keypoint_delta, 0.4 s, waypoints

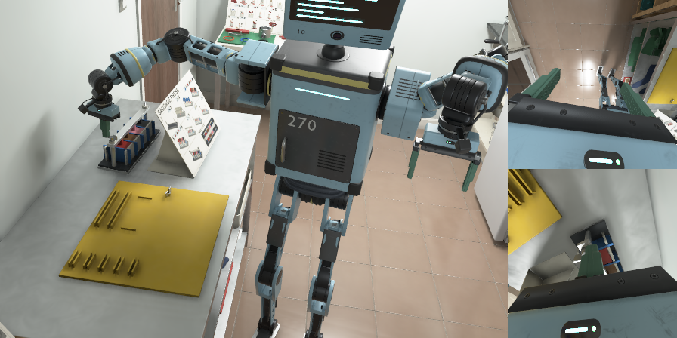R -480 967 1703, 1 100 2, -91 0 41, 0. L 463 624 987, 0 100 0, -94 0 33, 110. Base. Camera 1130, 4 54 84, 100 -7 0

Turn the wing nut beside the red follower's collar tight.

R526500525500500505497500497 L500500500 B500500500
